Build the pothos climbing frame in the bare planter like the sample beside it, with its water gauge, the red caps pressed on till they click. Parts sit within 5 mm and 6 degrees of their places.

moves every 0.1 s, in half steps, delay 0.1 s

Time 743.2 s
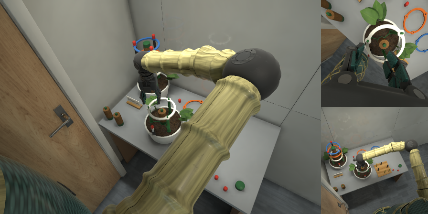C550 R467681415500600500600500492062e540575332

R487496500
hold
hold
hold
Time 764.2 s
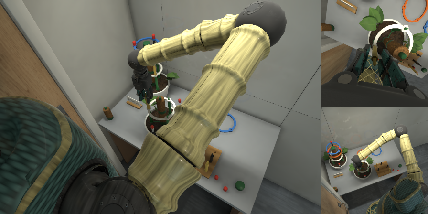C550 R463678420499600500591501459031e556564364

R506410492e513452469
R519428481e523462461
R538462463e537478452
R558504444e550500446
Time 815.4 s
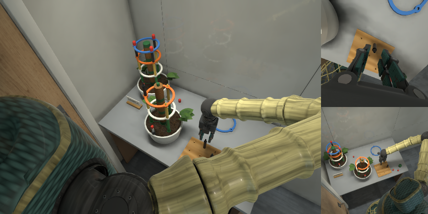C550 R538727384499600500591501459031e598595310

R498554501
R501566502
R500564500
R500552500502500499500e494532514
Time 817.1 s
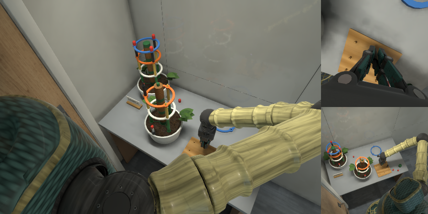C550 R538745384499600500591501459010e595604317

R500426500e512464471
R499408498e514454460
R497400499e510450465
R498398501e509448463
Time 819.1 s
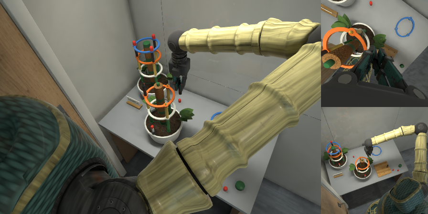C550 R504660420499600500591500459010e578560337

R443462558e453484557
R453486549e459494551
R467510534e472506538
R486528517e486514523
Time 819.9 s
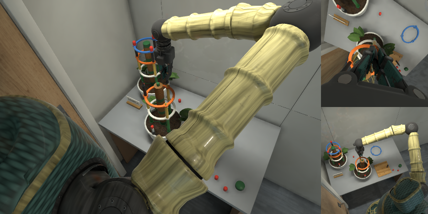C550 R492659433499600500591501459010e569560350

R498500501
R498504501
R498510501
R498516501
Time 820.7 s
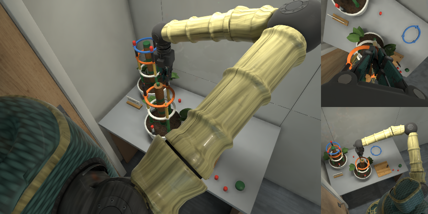C550 R491664433499600500591501459010e569563351

Re501506502
hold
hold
hold
R500500500500500500521
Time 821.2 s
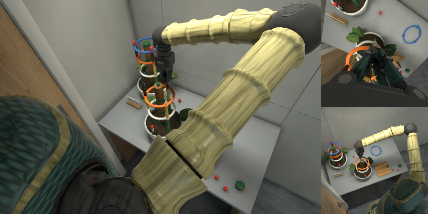C550 R491665433499600500591501459010e569564351

hold
hold
hold
hold
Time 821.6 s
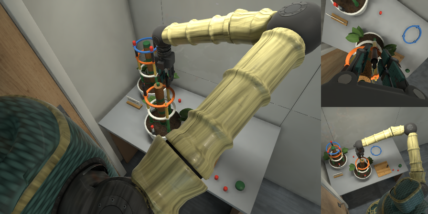C550 R491666433499600500591501459031e569564351

hold
R498484501
R498454501
R499424498e502466480
R503404495e506462473
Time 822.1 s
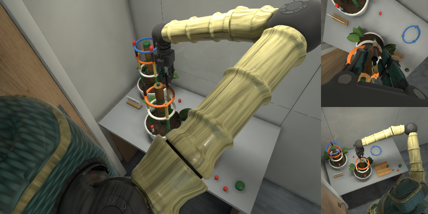C550 R491659433499600500591501459031e569559349

R512412484e512462465
R523438467e522470455
R537478451e536490447
R547518437e544510442
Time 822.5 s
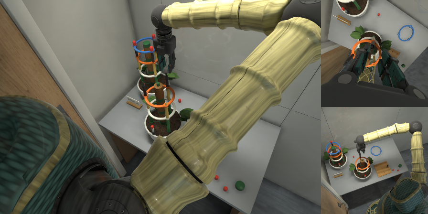C550 R495642428499600500591501459031e574553339

R550550432e547524443
R548564434e544532448
R545570437e539534452
R543572438e539536450
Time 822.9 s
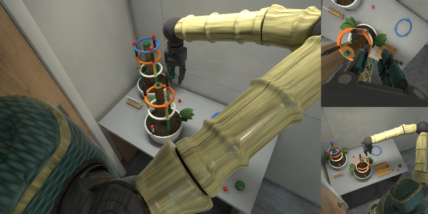C550 R506654413499600500591501459031e584559326

R543570438e535538451
R545572437e534540449
R546572439e534540447
R544572440e531540446
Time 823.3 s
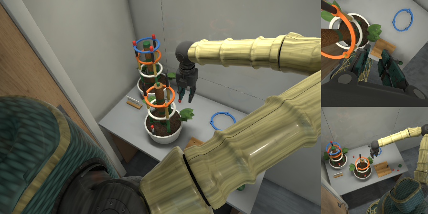C550 R516670399499600500591501459031e592568315

R543570438e527536445
R545572435e527538441
R543570438e526542442
R545572437e523542440
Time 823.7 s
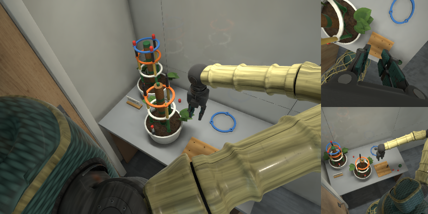C550 R526686385499600500591501459031e599577302

R546572439e519540441
R544570440e515542443
R540574441
R537580446
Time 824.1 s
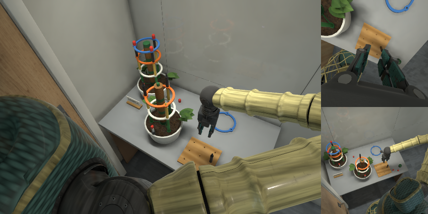C550 R536702372499600500591501459031e602586289

R532582456
R523580467e505536488
R513568481
R504554492
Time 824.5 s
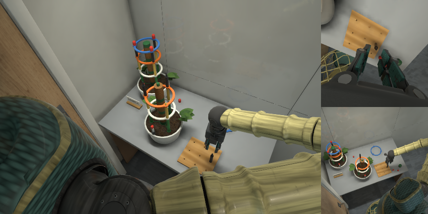C550 R543720363499600500591501459031e603593286

R499534498
hold
hold
hold
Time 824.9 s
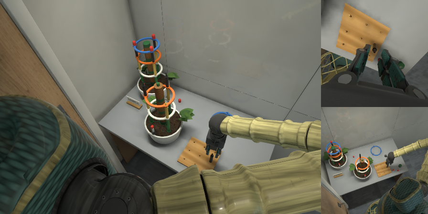C550 R543727362499600500591501459031e603595288

hold
R499526503
R499554503
R500566500
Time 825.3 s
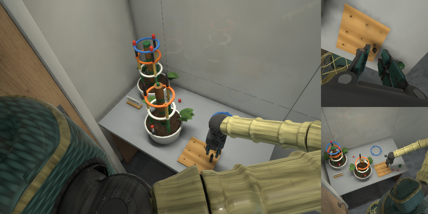C550 R543731362499600500591501459031e603597292

R500564500e494536527
R499552498
R497536499
R498518501
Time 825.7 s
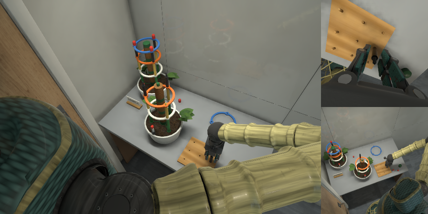C550 R543744362499600500591501459031e601603298

hold
hold
R500498500
hold
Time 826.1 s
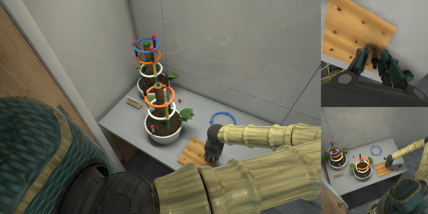C550 R543745362499600500591501459031e601604298

hold
R498500501500500500468
hold
hold
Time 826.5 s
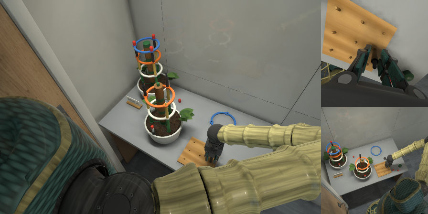C550 R543745363499600500591501459011e601604298

hold
hold
hold
R500482500
R500454500
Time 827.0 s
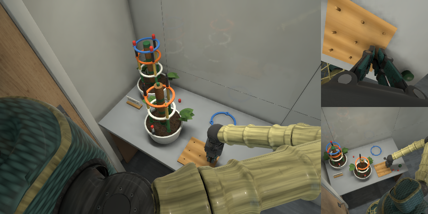C550 R543745363499600500591501459010e602603297

R494428502500502500500e507468468
R487412506500504500500e506466465
R481406512499504498500e503460478
R473408519497504499500e500462494
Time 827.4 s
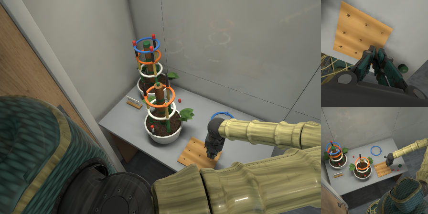C550 R542728363499600501590501457010e603595290

R462410527498504501500e496466508
R456412533498504501500
R450418535500504500500
R445422538500506500500
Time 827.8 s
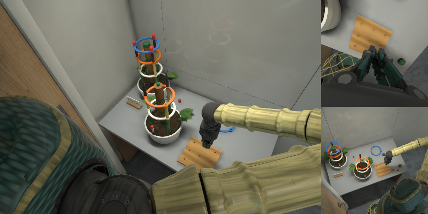C550 R533708369500600500589500455010e602587294

R444426541e483468552
R442428542498504501500e482470554
R442430542500504500500
R440430542500504500500
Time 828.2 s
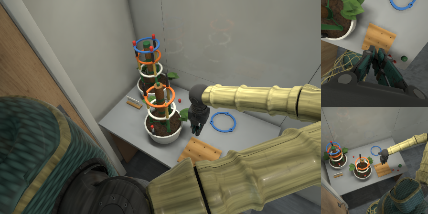C550 R521692378500600500587500451010e598578306

R440430542500506500500
R441428544e475462552
R442430542501504502500e471464549
R444430541501504502500e469458548
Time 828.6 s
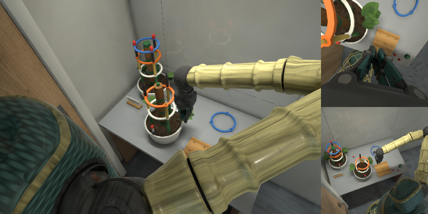C550 R508676388500600500586500448010e591569318

R442430542500504500500e469460548
R440428542500504500500e463460549
R443438539500504500500e463464548
R448452535500504500500e466472544
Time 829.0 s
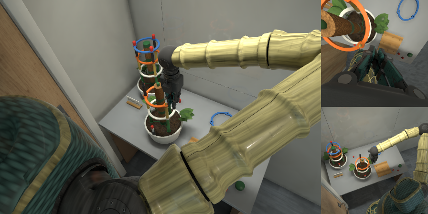C550 R495661397500600500584500446010e583560329

R464476526
R483508514501502502500
R495520504
R499512498
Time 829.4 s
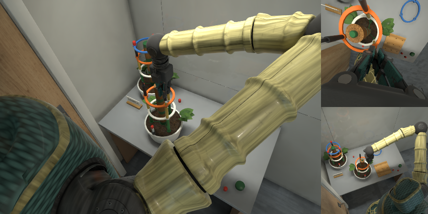C550 R489658401500600500583500444010e580559334

R497502499500500500500
hold
R498500501
R500502500
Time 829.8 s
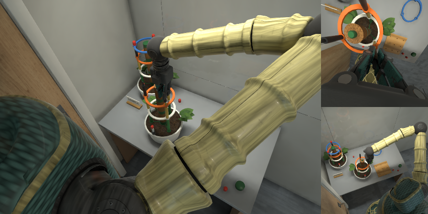C550 R488659401500600500583500444010e580559335

R503504501
R501508502
R498510501
R498514501
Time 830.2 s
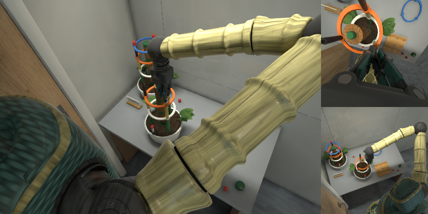C550 R489660402499600500583500444010e579560335

R500518500
R500520500
R500520500e502516506
R500516500
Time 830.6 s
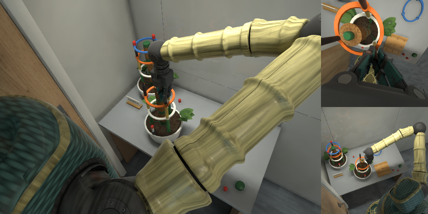C550 R489664402500600500583500444010e579562336

R500508500
hold
hold
hold
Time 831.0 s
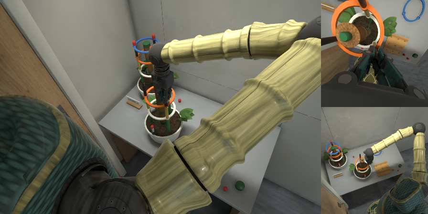C550 R489666402500600500583500444010e580562337

hold
R498500501500500500523
hold
hold
hold
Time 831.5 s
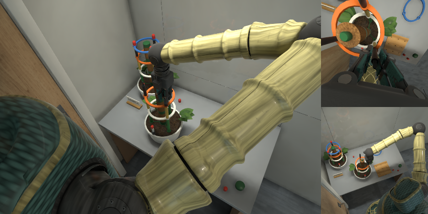C550 R489666402500600500583500444034e579562337

R500482500
R500452500500498500500
R500422500500496500500e503466476
R504404499500492500500e504462467
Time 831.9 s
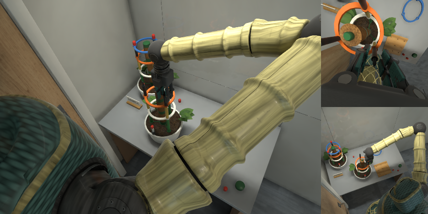C550 R489658402499600500583501445033e580558333

R520414504500490500500e509468462
R545440511499490498500e518488459
R567480519497490499500e526512462
R583522522498490501500
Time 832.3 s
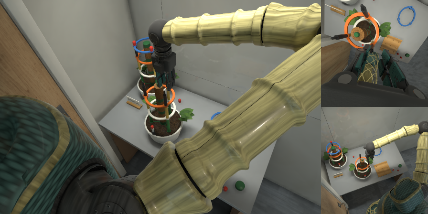C550 R496642403500600501587500451033e584555325

R587552523500490500500
R582566520500490500500e526544477
R578570519500490500500e524548482
R578570519501490497500e519542486
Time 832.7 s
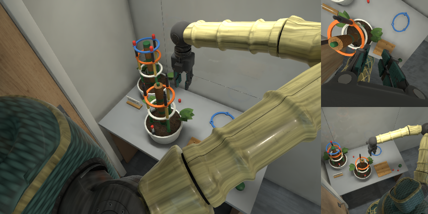C550 R514654408499600499591501458033e589564319

R580572521501490497500e519544486
R578572519502490499500
R578572519502490499500
R576570520502490499500e509536495
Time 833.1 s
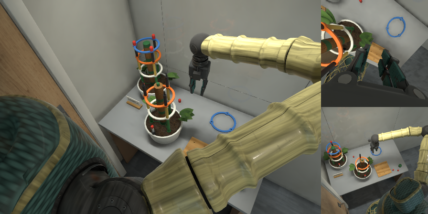C550 R532670413499600500594501465033e593573316

R576570520499488498500e510542497
R578570519499488498500
R578572521502490499500
R578572521502490499500
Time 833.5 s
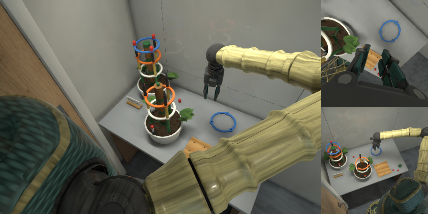C550 R549685417499600499596501474033e594581316

R578570519501490497500e503538503
R578570519501490497500e503544503
R578572519502490499500
R576572520502490499500
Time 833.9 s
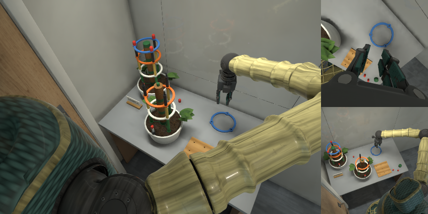C550 R567701421499600499598501481033e595591318

R571576519501490497500
R565578519501490497500e493550523
R558584517502488499500e490558522
R550592513502488499500e486562530
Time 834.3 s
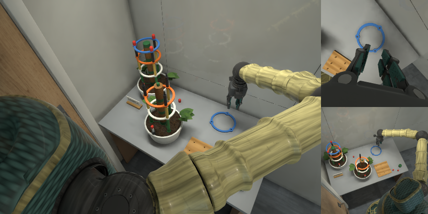C550 R583719426499600499599501489033e593601323

R537594511501490497500e483558526
R521590508501492497500e482558529
R510574505502494499500
R501558502502496499500
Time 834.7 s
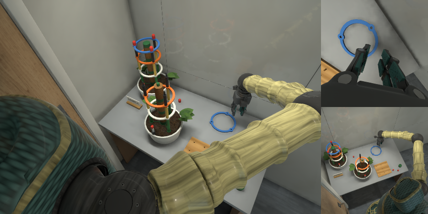C550 R591739427499600499600501496033e589614329

R498536501
hold
hold
hold
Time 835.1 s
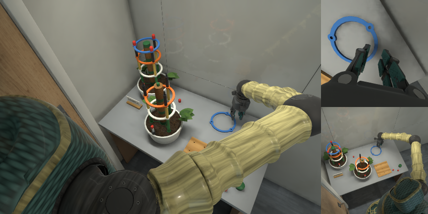C550 R591746428499600500600501498033e588616331

hold
R500518500
R500538500
R498546501e488534510
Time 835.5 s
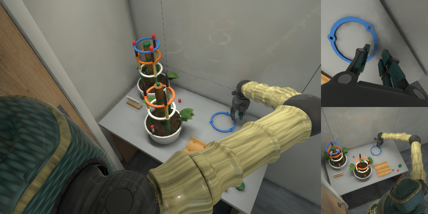C550 R591748428499600500600501498033e586619332

R499542503
R497534499
R500522500
R499512498
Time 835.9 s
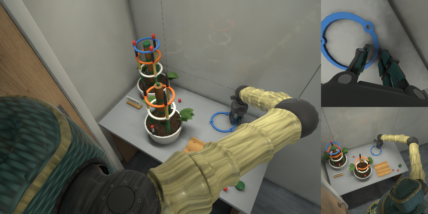C550 R591757428499600500600501498033e584624334

hold
hold
R498498501
hold
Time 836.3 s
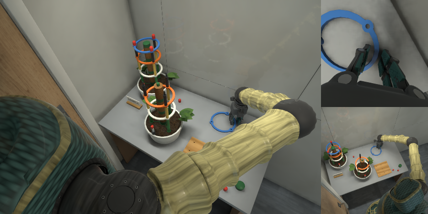C550 R591758428499600500600501497033e584624334

hold
R498498501
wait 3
R500498500500498500466
hold
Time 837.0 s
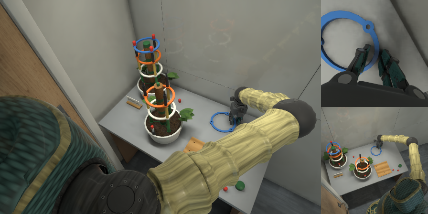C550 R591758428499600500600501498031e584624334

hold
R498500501
hold
hold
R498482501
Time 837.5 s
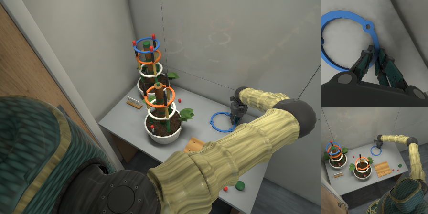C550 R591758428499600500600501498016e584624334

R498452501500502500500e514470485
R500420500e522450476
R499400498e525440473
R497392499e524440471
